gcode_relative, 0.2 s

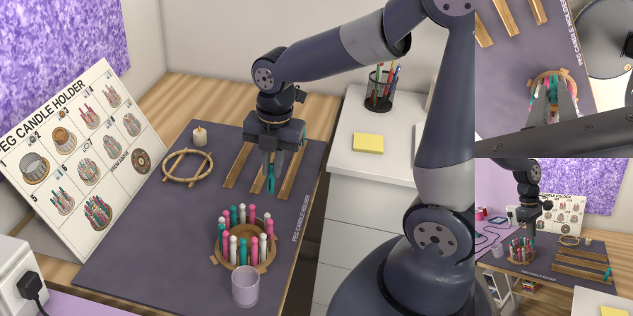R 397 39 971, 0 0 -100, -92 -39 0, 13. Base. Camera -78 623 1567, 56 -57 -60, -72 -70 -1

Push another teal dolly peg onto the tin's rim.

G91 G1 X-29.4 Y35.8 Z-0.9 A0.0 B0.0 C-0.9 S10.0
